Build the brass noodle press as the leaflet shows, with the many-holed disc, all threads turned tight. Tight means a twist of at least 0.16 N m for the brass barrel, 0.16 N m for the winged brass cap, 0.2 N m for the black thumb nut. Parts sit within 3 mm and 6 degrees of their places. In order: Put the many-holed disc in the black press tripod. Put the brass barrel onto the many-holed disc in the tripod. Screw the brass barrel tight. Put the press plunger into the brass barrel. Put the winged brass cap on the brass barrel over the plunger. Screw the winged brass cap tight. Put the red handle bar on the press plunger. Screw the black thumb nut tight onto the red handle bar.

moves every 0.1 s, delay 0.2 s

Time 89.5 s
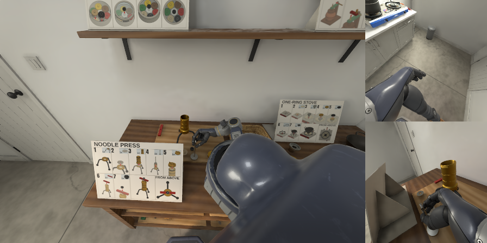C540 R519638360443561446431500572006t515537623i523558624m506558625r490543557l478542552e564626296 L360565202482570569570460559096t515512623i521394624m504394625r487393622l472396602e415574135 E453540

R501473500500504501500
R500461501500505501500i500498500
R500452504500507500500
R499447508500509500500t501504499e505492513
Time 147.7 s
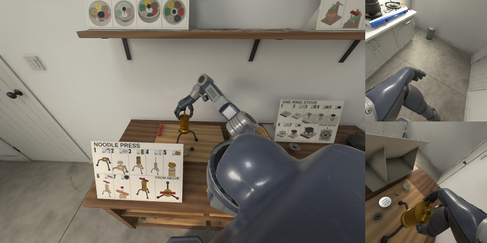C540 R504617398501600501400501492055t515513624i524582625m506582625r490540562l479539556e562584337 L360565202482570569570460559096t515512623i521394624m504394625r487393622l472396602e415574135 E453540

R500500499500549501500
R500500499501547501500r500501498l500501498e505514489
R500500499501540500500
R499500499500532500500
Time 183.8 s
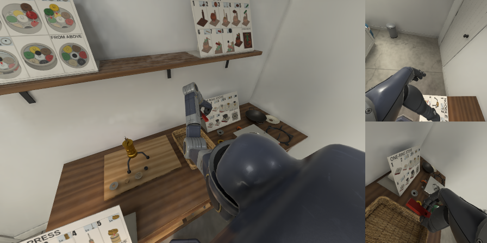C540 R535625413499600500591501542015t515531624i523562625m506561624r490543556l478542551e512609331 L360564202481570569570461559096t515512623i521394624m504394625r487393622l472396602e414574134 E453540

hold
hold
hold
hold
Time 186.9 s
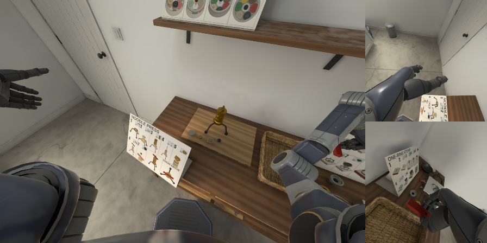C552 R670620312500600500588500452015t514531623i523562625m506561624r490543556l478542551e592605281 L396560327544570556589460479062t579440601i525366607m504361615r485370611l468391599e375570242 E507552

Lt494499502i501506505m500515511r500503502l499500500
Lt493510512i502517513m500569519r502544520l501515510
Lt485516517i502521516m501605486r505591502l508556512
Lt478518514i502523514m501589450r507595458l515579483
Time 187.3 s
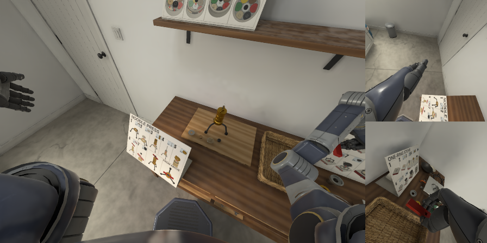C552 R670620312500600500588500452015t514531623i523562625m506561624r490543556l478542551e592605281 L396560327544570556589460479027t560399575i527361602m505353608r483360603l461381591e375570242 E507552

Lt480514509m501542441r506559441l514562455
Lt488508503i500509504l510527456
Lt495503500l504503478
Lt499503501m500499496r500499494l501500494
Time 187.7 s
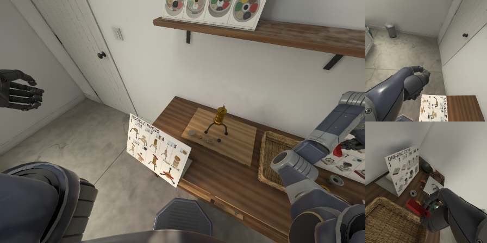C552 R670620312500600500588500452015t514531623i523562625m506561624r490543556l478542551e592605281 L396560327544570556589460479000t538417593i529387620m505461576r490464577l475461580e375570242 E507552

L500501498t500502501r500499495l500499495
L501504497501502500500t500502501m500500499r500499496
L502509497502504501500l500499498
L503517496504506502500
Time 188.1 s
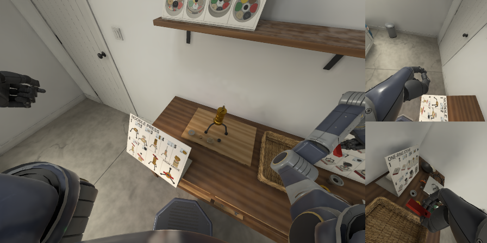C552 R670620312500600500588500452015t514531623i523562625m506561624r490543556l478542551e592605281 L396561327544570556589460479000t533421595i529390621m505459564r490463560l478463557e375570242 E507552

L505525494505509502500
L507532492506513502500e518550488
L508537491507515503500e529564495
L509539492508515503500e540570500
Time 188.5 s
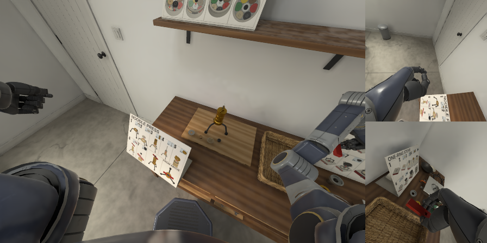C552 R670620312500600500588500452015t514531623i523562625m506561624r490543556l478542551e592605281 L398568325548568555588464468000t533422595i529390621m505460564r490463559l478463555e378581238 E507552

L510540493508515503500e549568504
L510540493508515503500e558562509
L510540492508515503500e564554514
L511541492507516504500e566543516
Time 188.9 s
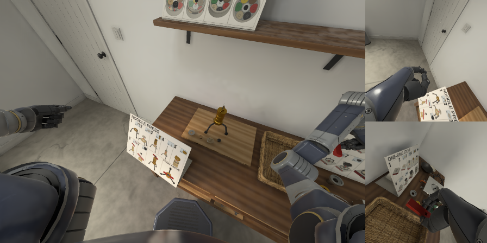C552 R670620312500600500588500452015t514531623i523562625m506561624r490543556l478542551e592605281 L402585322558564550579472445000t533422595i529390621m505460564r490463559l478463555e395610237 E507552

L511541493507516504500e563532515
L510541493508516504500e557522513
L510541493508516504500e550515510
L510541494507516503500e541509509
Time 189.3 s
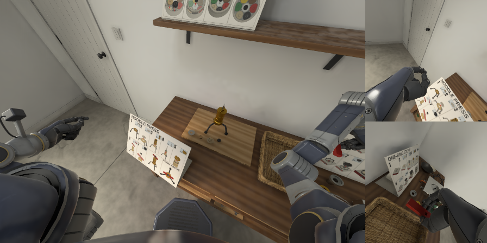C552 R670620312500600500588500453015t514531623i523562625m506561624r490543556l478542551e592605281 L406600319565562544567482428000t533422595i529390621m505460564r490463559l478463555e423630243 E507552

Rt503516495 L510540494507516503500e534505507
L510540494508516504500e527502503
L510540494508515504500e520501500
L510541494508515504500
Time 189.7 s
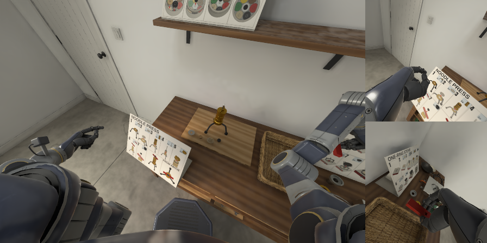C552 R670620312500600500588500452015t515531623i523562625m506561624r490543556l478542551e592605281 L412621316572560534545496411000t533422595i529390621m505460564r490463559l478463555e442634247 E507552

L510540495508516504500
L511540495508516503500
L511540496508515503500
L511540496508515504500
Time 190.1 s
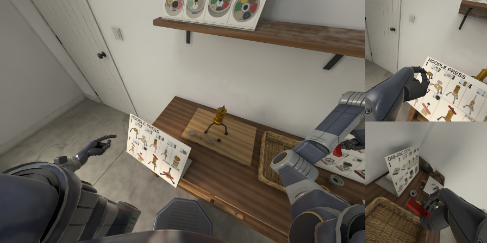C552 R670620312500600500588500452015t515531624i523562625m506561624r490543556l478542551e592605281 L417638314576560524523509403000t533422595i529390621m505460564r490463559l478463555e449634247 E507552

L511539496508516504500
L512539496508516504500
L512540496508515504500
L511540496507515504500
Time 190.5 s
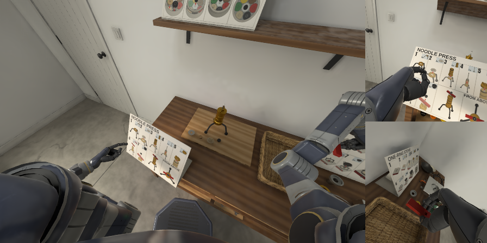C552 R670620312500600500588500452015t515531624i523562625m506561624r490543556l478542551e592605281 L422654312578561514502520402000t533422595i529390621m505460564r490463559l478463555e448634247 E507552

L512539496507515504500
L512538497508515504500e480498502
L511535497508514503500
L508529497506511503500
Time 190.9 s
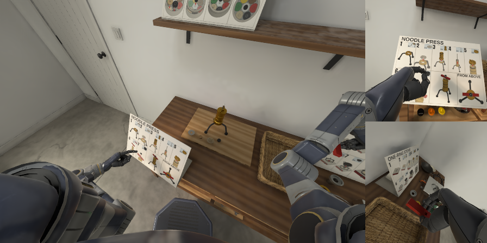C552 R670620312500600500588500452015t515531624i523562625m506561624r490543556l478542551e592605281 L428674310576564502475532408000t533422595i529390621m505460564r490463559l478463555e443634248 E507552

L507522498504509502500
L505515498503506502500
L502508499502503501500
L501503499
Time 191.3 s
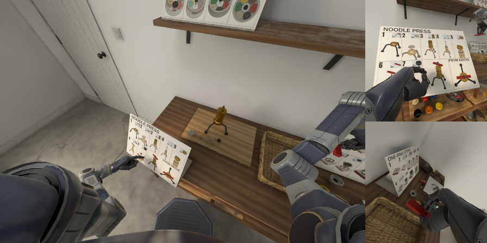C552 R670620312500600500588500452015t515531624i523562625m506561624r490543556l478542551e592605281 L432688309574567494458539418000t533422595i529390621m505460564r490463559l478463555e434633250 E507552

hold
hold
hold
hold
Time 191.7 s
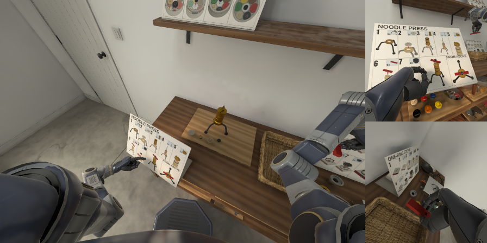C552 R670620312500600500588500452015t515531624i523562625m506561624r490543556l478542551e592605281 L433690309573568493456540420000t533422595i529390621m505460564r490463559l478463555e433633251 E507552

hold
hold
L499499499
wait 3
L500501500
L501502502
L502502503
L502502503
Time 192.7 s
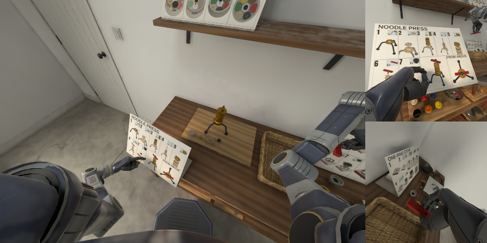C552 R670620312500600500588500452015t515531624i523562625m506561624r490543556l478542551e592605281 L433690309573568493456540420000t533422595i529390621m505460564r490463559l478463555e433633251 E507552

L502502503
L502502503
L502502503
L503503503
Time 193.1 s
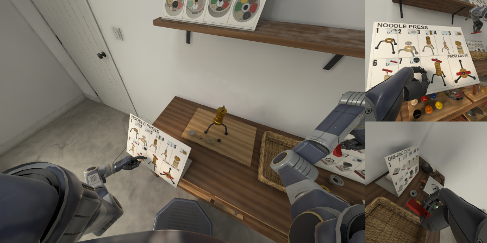C552 R670620312500600500588500452015t515531624i523562625m506561624r490543556l478542551e592605281 L434691311573568493456540420000t533422595i529390621m505460564r490463559l478463555e432632252 E507552

L504502502
L504501501
Rt501516495 L505500501
L506500501
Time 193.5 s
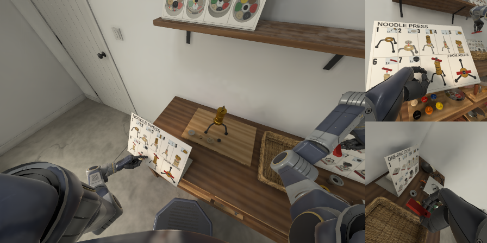C552 R670620312500600500588500452015t515531624i523562625m506561624r490543556l478542551e592605281 L435692312573568494456540420000t533422595i529390621m505460564r490463559l478463555e432632252 E507552

L506500501
L505500500
L504500500
L505500501
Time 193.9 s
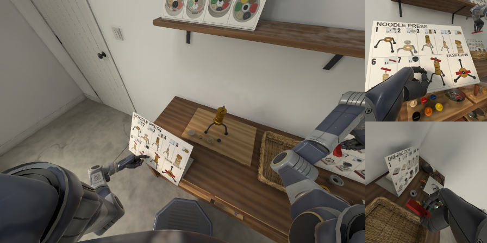C552 R670620312500600500588500452015t514531623i523562625m506561624r490543556l478542551e592605281 L438692313573568493456540420000t533422595i529390621m505460564r490463559l478463555e434633252 E507552

L505500501
L505500501
L506500501
L506500501
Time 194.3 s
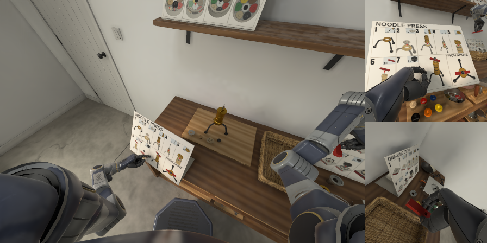C552 R670620312500600500588500452015t514531623i523562625m506561624r490543556l478542551e592605281 L440692314573568494456540420000t533422595i529390621m505460564r490463559l478463555e435633251 E507552

L505500501
L504500500
L503500500
hold
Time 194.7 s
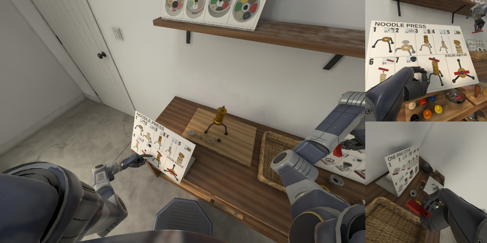C552 R670620312500600500588500452015t514531623i523562625m506561624r490543556l478542551e592605281 L442692314573568493456540420000t533422595i529390621m505460564r490463559l478463555e437633251 E507552

hold
hold
L503500500
L506500501
L510499502
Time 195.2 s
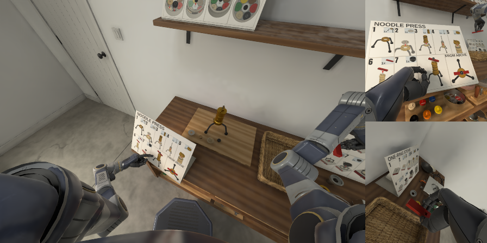C552 R670620312500600500588500452015t514531623i523562625m506561624r490543556l478542551e592605281 L443692314573568494456540420000t533422595i529390621m505460564r490463559l478463555e437633251 E507552

L512499503
L513500503i499499500
L514500503
L514500503
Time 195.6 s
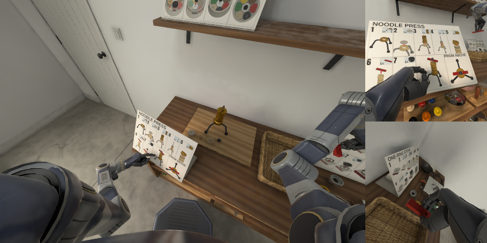C552 R670620312500600500588500452015t514531623i523562625m506561624r490543556l478542551e592605281 L446692315573568493456540420000t533422595i529390621m505460564r490463559l478463555e440634250 E507552

L514500503
L514500504
L514499504
L513500503i501500500
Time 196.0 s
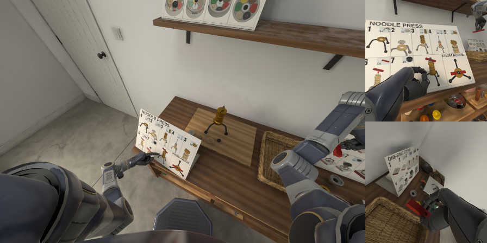C552 R670620312500600500588500452015t514531623i523562625m506561624r490543556l478542551e592605281 L453692317573568493456540420000t533422595i528390621m505460564r490463559l478463555e443634249 E507552

L511500502
L508500502
L506500501
L504500500
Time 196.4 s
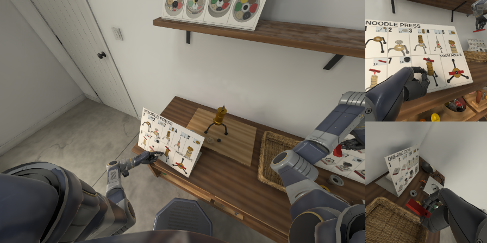C552 R670620312500600500588500452015t514531623i523562625m506561624r490543556l478542551e591605281 L459692319573568493456540420000t533422595i529390621m505460564r490463559l478463555e445634248 E507552

hold
Li499500500
hold
hold
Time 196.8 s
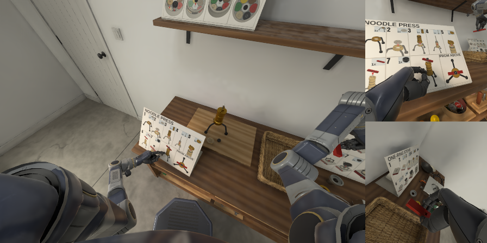C552 R670620312500600500588500452015t514531623i523562625m506561624r490543556l478542551e592605281 L461692319573568493456540420000t533422595i529390622m505460564r490463559l478463555e446634247 E507552

R498499499500497500500 L497496500
R497499500500494500500 L494490500499500501500
R495499501500489500500 L490482501498500501500
R493499502500485500500 L488474503497500501500
R491499504500483500500t503516495 L485465506496500501500
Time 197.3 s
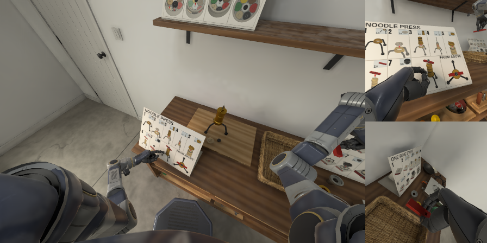C552 R670620312500600500591500458015t514531623i523562625m506561624r490543556l478542551e591606280 L460689320573568493455539419000t533422595i528390622m505460564r490463559l478463555e446634247 E507552

R490499506500481500500 L484458508495501501500
R488499507500481500500 L486453511495501502500
R486498508501481500500 L489451513495500502500
R483499510501481500500 L493451515494500501500e481499508
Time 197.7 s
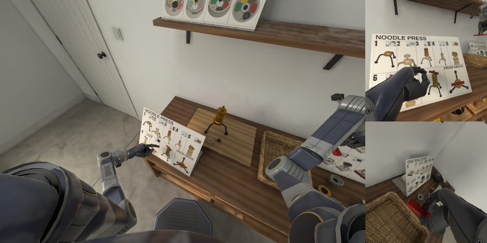C552 R666620315500600500599500484015t515531624i523562625m506561624r490543556l478542551e588610278 L453673323571569488454533417000t533422595i528390622m505460564r490463559l478463555e446634247 E507552

R482499511500481500500 L496452517494500501500
R480499513500481500500 L499453519495500501500
R478499514500481500500 L503453521495500501500
R475499515500481500500 L506454523495500501500
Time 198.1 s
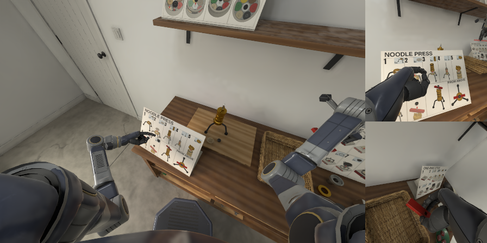C552 R659620320500600500599500513015t515531624i523562625m506561624r490543556l478542551e585614275 L451652330569571482453524415000t533422595i528390622m505460564r490463559l478463555e438634251 E507552

R474499516500481500500 L508455524495499501500
R472499518500481500500 L510456524495499501500
R470499519500481501500 L512457525495500501500
R468500520500481501500 L514458526495500501500e476479536
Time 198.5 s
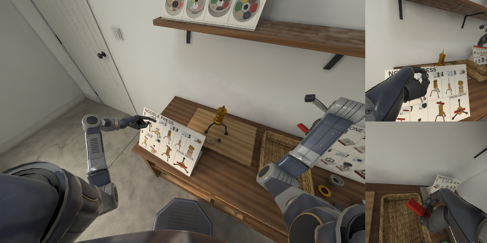C552 R648620327501600500591500542015t515531624i523562625m506561624r490543556l478542551e582617273 L454631340567571477453516413000t533422595i528390622m505460564r490463559l478463555e428630261 E507552

R466500522501481500500 L515459526495499502500
R465499524501481500500 L517461526495499502500
R463499525500481500500 L518463525495500501500
R461500526500482501500 L516469522496500501500
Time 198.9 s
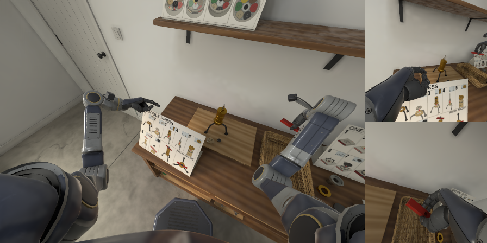C552 R634620337500600500575500566015t515531624i523562625m506561624r490543556l478542551e578619273 L460613352565571471453507412000t533422595i528390622m505460564r490463559l478463555e418621276 E507552

R459500527500481501500 L513475517497499501500
R458499527500481500500 L509483511498499500500
R458499527501481500500 L505490506499500500500
R459500526501481500500 L502495502
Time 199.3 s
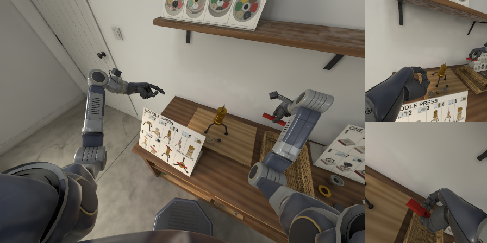C552 R616620349500600499553500585015t515531624i523562625m506561624r490543556l478542551e575619275 L467601361563570466453501412000t533422595i528390622m505460564r490463559l478463555e415611291 E507552

R462500525500481500500
R464500524500481500500
R466500523500481501500
R468500521501482501500
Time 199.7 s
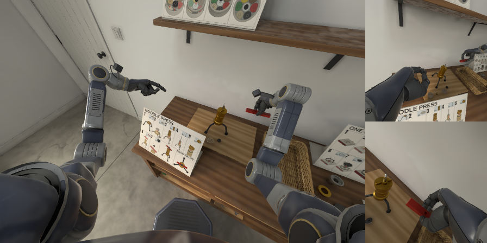C552 R599621361501600499526500597015t515531624i523562625m506561624r490543556l478542551e572617279 L468599362563569466452500412000t533422595i528390622m505460564r490463559l478463555e416608294 E507552

R470500519501481500500
R472500518501481500500
R474501517500481501500
R477501515500481501500
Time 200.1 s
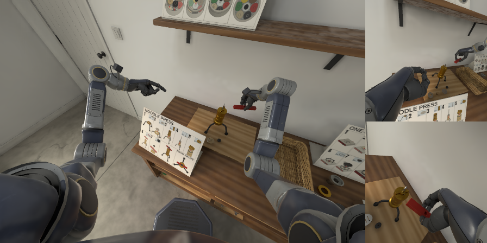C552 R587621370501600500501500600015t515531624i523562625m506561624r490543556l478542551e571614283 L468599362563569466453500412000t533422595i528390622m505460564r490463559l478463555e416608293 E507552

R478500514501481500500
R480500512501481500500
R482501511500481500500
R484501510500482500500
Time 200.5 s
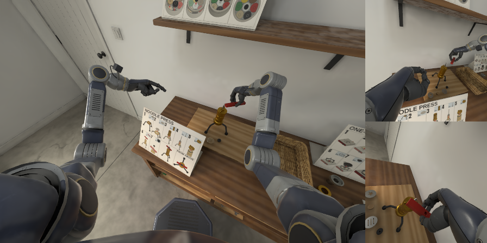C552 R576622378500600500472500596015t515531624i523562625m506561624r490543556l478542551e571609289 L468599362563569466453500412000t533422595i528390622m505460564r490463559l478463555e416609293 E507552

R486501508501482500500
R488501507501481501500
R490501506500481501500
R493501504500482500500
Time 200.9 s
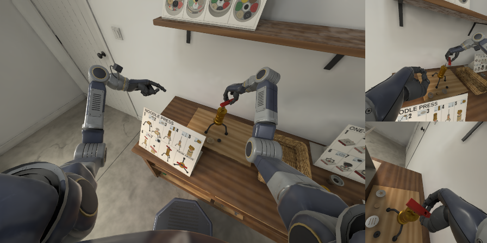C552 R568623383501600500443501582015t515531624i523562625m506561624r490543556l478542551e571602294 L468599362563569466453500412000t533422595i528390622m505460564r490463559l478463555e416609293 E507552

R495501502501484500500t501516495
R497501500501488500500
R498501499500492500500
hold
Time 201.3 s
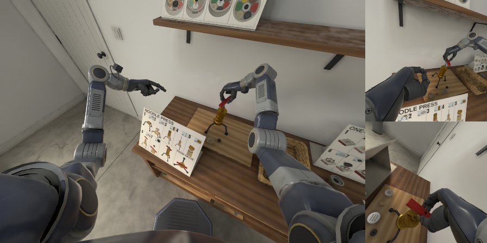C552 R565624385500600500424500565015t515531624i523562625m506561624r490543556l478542551e572594298 L468599362563569466453500412000t533422595i528390622m505460564r490463559l478463555e416609293 E507552

hold
hold
hold
hold
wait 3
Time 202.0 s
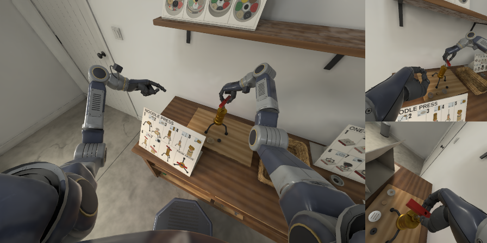C552 R564624385500600500421500561015t514531623i523562625m506561624r490543556l478542551e572592300 L468599362563569466453500412000t533422595i528390622m505460564r490463559l478463555e416609293 E507552

hold
L501499498
hold
hold
hold
L500499498
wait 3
R501501498
R501504498
R501507498
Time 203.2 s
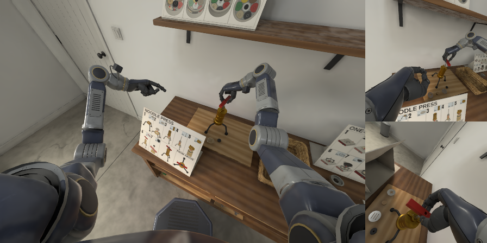C552 R564624385500600500421500561015t514531623i523562625m506561624r490543556l478542551e572592300 L468599362563569466453500412000t533422595i528390622m505460564r490463559l478463555e416609293 E507552

R501507498
R501506498
R500505498
hold
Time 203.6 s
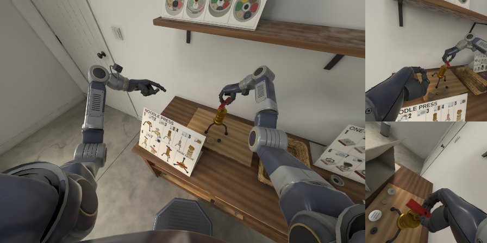C552 R565627385500600500421500561015t514531623i523562625m506561624r490543556l478542551e572593299 L468599362563569466453500412000t533422595i528390622m505460564r490463559l478463555e416609293 E507552

hold
hold
R500502499
R500505499
R500505498
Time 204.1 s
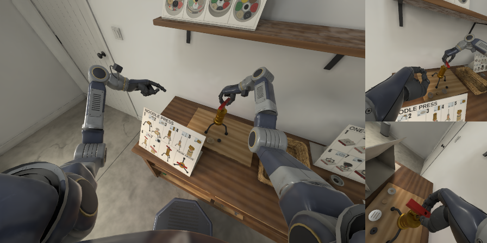C552 R565628385500600500421500561015t514531623i523562625m506561624r490543556l478542551e572593299 L468599362563569466453500412000t533422595i528390622m505460564r490463559l478463555e416609293 E507552

R500505498500501500500
R500503498500512500500
R500501498500524500500
R500501498500529500500
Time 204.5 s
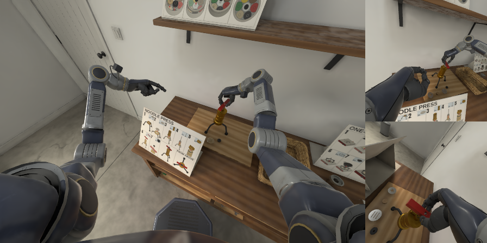C552 R564631385500600500421500561015t515531623i523562625m506561624r490543556l478542551e571594299 L468599362563569466453500412000t533422595i528390622m505460564r490463559l478463555e416609293 E507552

R500501499500530500500
R500500499501530500500
R500499499501530500500
R500499499500530500500
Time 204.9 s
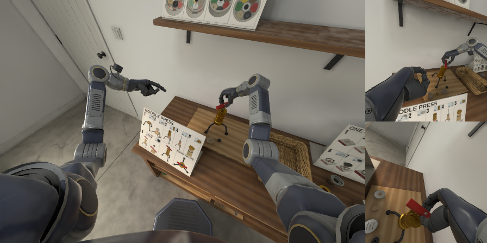C552 R564631385500600499451500587015t514531624i523562625m506561624r490543556l478542551e568605292 L468599362563569466453500412000t533422595i528390622m505460564r490463559l478463555e416609293 E507552

R500499499500529500500t503516495
R500499499500529500500
R501499499500530500500
R500499499500530500500
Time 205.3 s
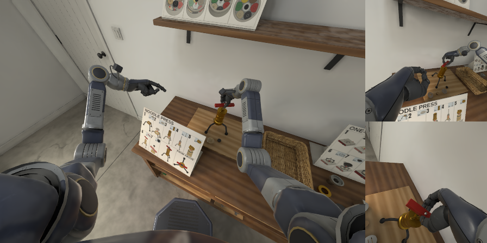C552 R564631386500600500494500600015t514532623i523562625m506561624r490543556l478542551e563611288 L468599362563569466452500412000t533422595i528390622m505460564r490463559l478463555e416609293 E507552

R500499499500529499500
R501499498500524499500
R501499498500518500500
R500499499500510500500
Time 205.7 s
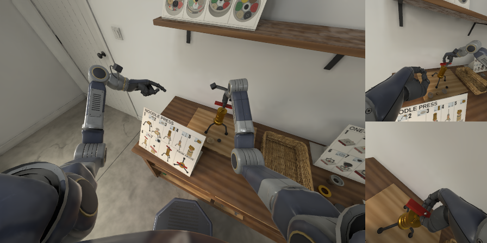C552 R565631386500600500538500592015t515531624i523562625m506561624r490543556l478542551e558611289 L468599362563569466453500412000t533422595i528390622m505460564r490463559l478463555e416609293 E507552

hold
hold
hold
hold
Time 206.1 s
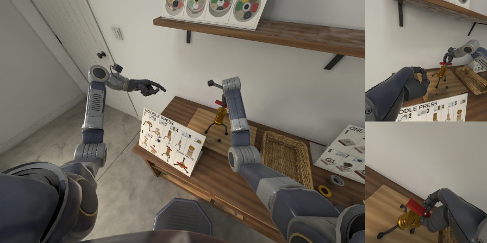C552 R565631386501600500554499584015t515531624i523562625m506561624r490543556l478542551e556610290 L468599362563569466453500412000t533422595i528390622m505460564r490463559l478463555e416609293 E507552

R501502498
R501505498
R500507498
R500506498
